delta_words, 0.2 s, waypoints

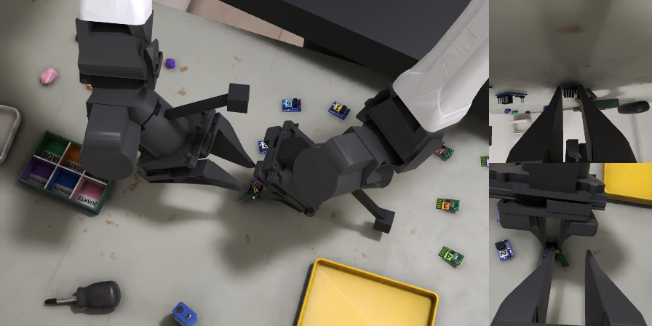R 11 775 314, 59 77 -24, -29 -8 -96, 31. L 49 849 322, -72 66 19, -28 -2 -96, 18. Camera 862, 2 92 39, 100 -2 0

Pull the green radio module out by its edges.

R right 0 close 1 L right 7 away 3 tipnear 1 close 10
